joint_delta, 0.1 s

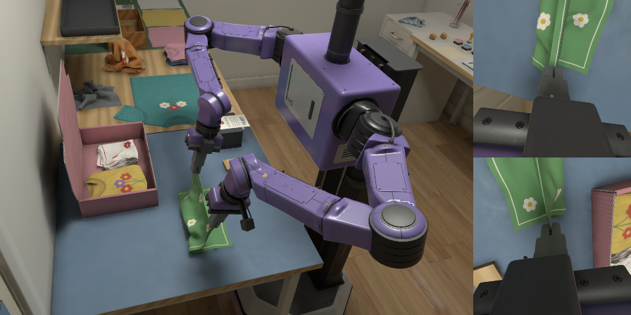R joints 92 33 78 122 -85 -87 28, 421 -28 107, 27 12 -96, 96 -2 27, 2. L joints 99 69 69 133 -86 -71 -6, 424 183 108, 26 -21 -94, -96 2 -27, 1. Torso joints 730. Base. Camera 631 825 896, -28 -71 -64, -95 31 7

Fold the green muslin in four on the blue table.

R485496467537432502555498 L473522472544400521539499 B500500500
